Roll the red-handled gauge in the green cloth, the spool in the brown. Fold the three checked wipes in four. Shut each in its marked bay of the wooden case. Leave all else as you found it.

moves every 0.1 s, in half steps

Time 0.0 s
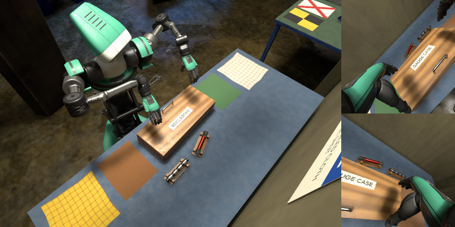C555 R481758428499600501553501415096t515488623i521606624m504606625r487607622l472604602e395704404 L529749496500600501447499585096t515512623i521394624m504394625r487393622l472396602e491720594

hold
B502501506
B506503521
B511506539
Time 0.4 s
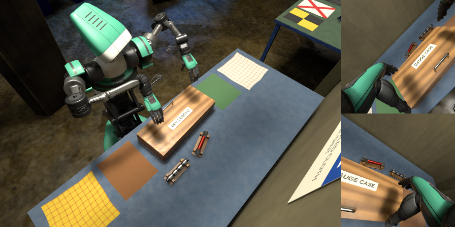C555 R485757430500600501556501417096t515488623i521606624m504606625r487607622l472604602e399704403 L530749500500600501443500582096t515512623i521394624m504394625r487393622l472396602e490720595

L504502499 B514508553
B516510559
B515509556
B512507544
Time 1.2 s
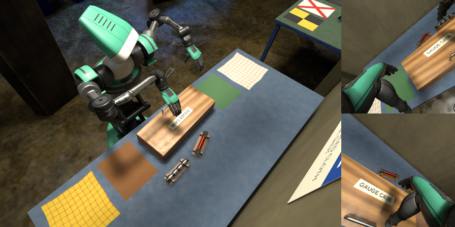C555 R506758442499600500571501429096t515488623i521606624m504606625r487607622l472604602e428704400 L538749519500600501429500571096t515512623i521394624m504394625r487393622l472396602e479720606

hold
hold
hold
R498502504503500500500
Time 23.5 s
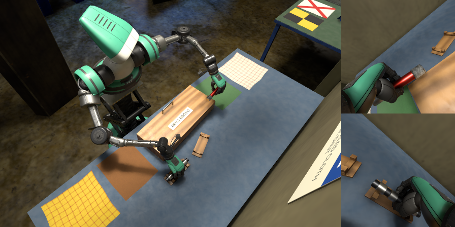C555 R515805364500600500573500432017t515531624i521563625m504563626r488564622l472560609e413760394 L577771483500600500428500570005t515467624i521446626m505449625r488449621l473438609e525733577

hold
hold
R498488501
R498482501
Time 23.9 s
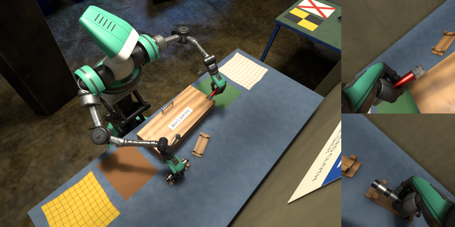C555 R515805364499600500573500432017t515531624i521563625m504563626r488564622l472560609e413760394 L577771483500600500428500570005t515467624i521446626m505449625r488449620l473439609e525733577

R498472501
R498462501
R497444503
R497434503
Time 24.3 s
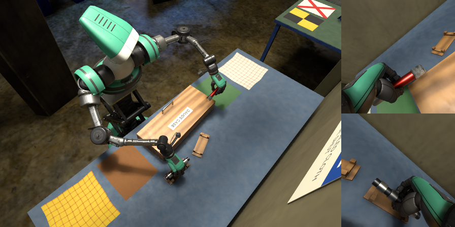C555 R515799364500600500573500431017t516531624i521563625m504563626r488563622l472560609e413758393 L577771483500600500428500570005t515467624i521446626m505449625r488449620l473439609e525733577

R500428503
R497430503e505470491
R493426503t500526490e498468488
R481428502e493472488
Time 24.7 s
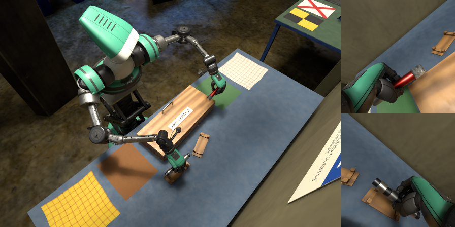C555 R515785365500600500573500432017t516531624i521563625m504563626r488563622l472560609e413752391 L577771483500600500428500570005t515467624i521446626m505449625r488449620l473439609e525733577

R468434502e482480487
R458442503e469484484
R446458503e456490484
R438468503500502500500
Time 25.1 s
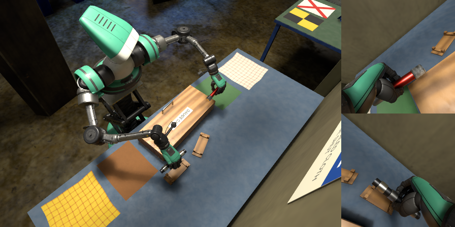C555 R507775365500600500573500431017t516531624i521563625m504563626r488563622l472560609e407750388 L577772483500600500428500570005t515467624i521446626m505449625r488449620l473439609e525733577

R431480504
R430488505
R428492504
R430492503
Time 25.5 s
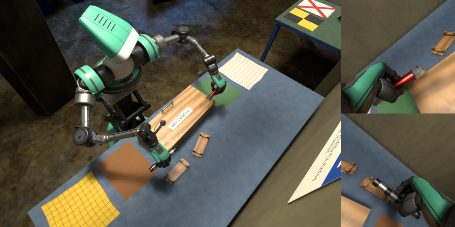C555 R493772366500600499572499431017t516531624i521563625m504563626r488563622l472560609e394750386 L577771483500600500428500570005t515467624i521446626m505449625r488449620l473439609e525733577

R430492503501502502500
R430492503
R430492505t499525490r500496499
R430492505
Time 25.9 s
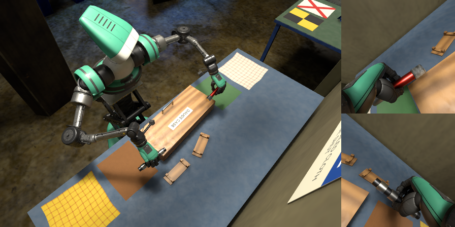C555 R479772366500600500572500430017t516531624i521563625m504563626r488563622l472560609e380749386 L577771483500600500428500570005t515467624i521446626m505449625r488449620l473439609e525733577

R434492504
R440492502
R450492502
R461492503500502500500
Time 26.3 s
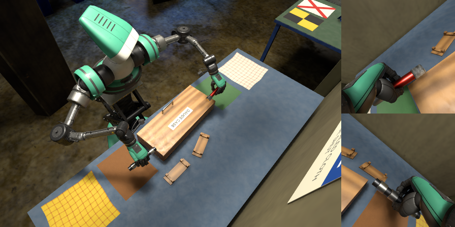C555 R467771367500600500572500430017t515531624i521563625m504563626r488563622l472560609e367746388 L577771483500600500428500570005t515467624i521446626m505449625r488449620l473439609e525732577

R474494503e471482505
R483492501
hold
hold
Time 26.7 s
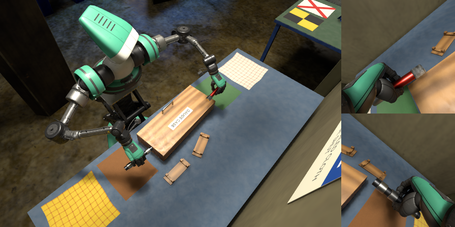C555 R463771367500600500571500430017t515531624i521563625m504563626r488563622l472560609e363744389 L577771483500600500428500570005t515467624i521446626m505449625r488449620l473439609e525732577

Lt505464483i497527487
hold
hold
hold
R498496501
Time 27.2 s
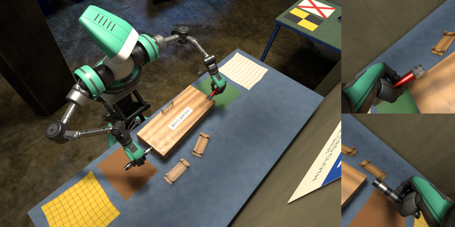C555 R463771367500600500571500430017t515531624i521563625m504563626r488563622l472560609e363744388 L577771483500600500428500570005t515467624i522445626m505449625r488449620l473439609e525732577

hold
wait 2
R497494503t499525490r500495498
B497505501
B491513501
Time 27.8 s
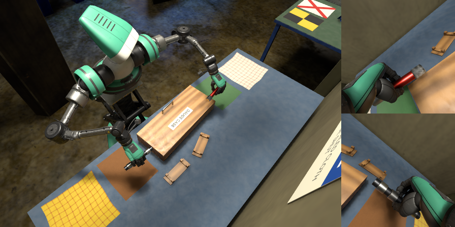C555 R463772367500600500571500430017t515531624i521563625m504563626r487563622l472560609e363744389 L577771483500600500428500570005t516467624i522445626m505449625r488449620l473439609e525732578

B484523500
B480530500
Li497528486r501504498 B476536500
B475538500
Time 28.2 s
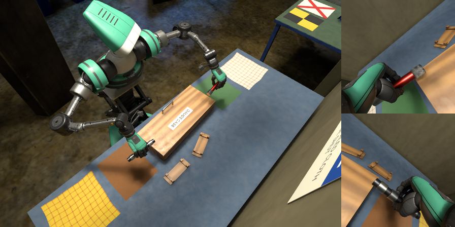C555 R466771381500600500571500430017t515531624i521563625m504563626r487563622l472560609e366744403 L580771498500600500428500570005t516467624i522445626m505449625r488449620l473439609e528732592

B475538500
B478534501
B481528500
B487519500
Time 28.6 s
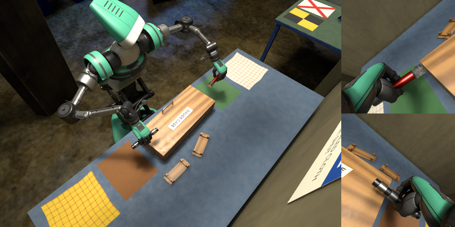C555 R470771398500600500571500430017t515531624i521563625m504563626r487563622l472560609e369744419 L583771515500600500428500570005t515467624i521445626m505449625r488449620l473439609e531732608

B493510500
hold
Rt498525491
hold
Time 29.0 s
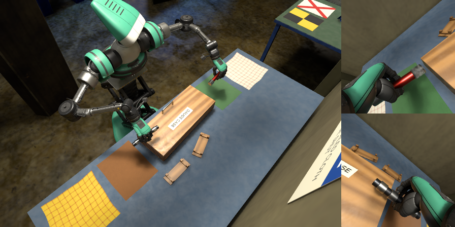C555 R470771400500600500571500430017t515531624i521563625m504563626r487563622l472560609e370744422 L583771517500600500428500570005t516467624i521445626m505449625r488449620l473439609e532732611

hold
hold
hold
hold
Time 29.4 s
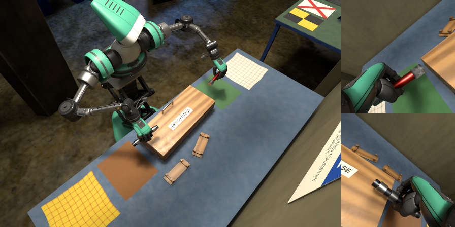C555 R470771401500600500571500430017t514531624i521563625m504563626r487563622l472560609e370744422 L583771517500600500428500570005t516467624i521445626m505449625r488449620l473439609e532732611

R495496497 L498498501
R491494495 L499500506
R482494491 L500504510
R474494487 L502506512
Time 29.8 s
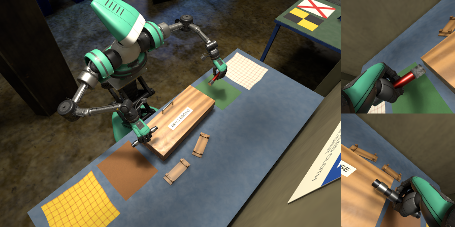C555 R468771399500600500571500430017t514531624i521563625m504563626r487563622l472560609e368743422 L584772518500600500428500570005t516467624i521445626m505449625r488449620l473439609e531732612

R465496479 L503512516i497529486r501503499
R457496473 L504516517
R451496468 L504520520
R447496466500498500500 L505522522
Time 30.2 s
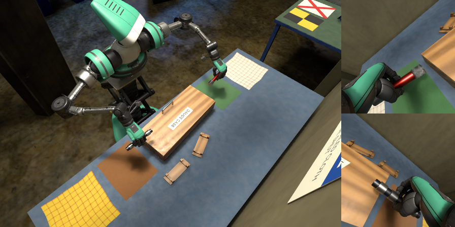C555 R460772394500600500571500430017t514531624i521563625m504563626r487563622l472560609e360739425 L585776521500600500428500570005t515467624i522445627m505449625r488448621l473439609e530730614

R447496466 L506524523
R445496464 L506524523
R448498465 L506524521500502500500
R447500463 L505526519
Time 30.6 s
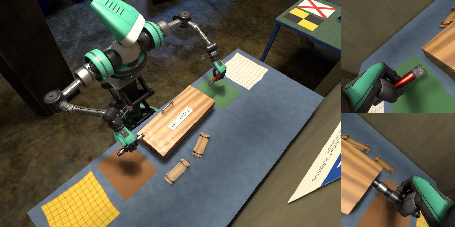C555 R450772386500600500572500430017t514531624i521563625m504563626r487563622l472560609e352732430 L586782525500600500429500570005t515467624i522445627m505449625r489448621l473439609e528727616

R447506466 L504528515
R448512467 L503528513
R453522471500498500500 L503528513
R459530471 L502528512
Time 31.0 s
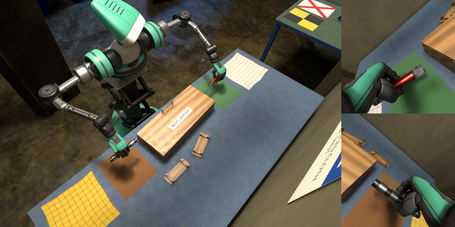C555 R440776379500600500572500431017t514531624i521563625m504563626r487563622l472560609e346726434 L587789528500600500429500570005t515467624i522445627m505449625r489448621l473439609e527727617

R468542480 L502530509
R476548486 L499532506
R485556494 L498532504
R492556496 L500530503
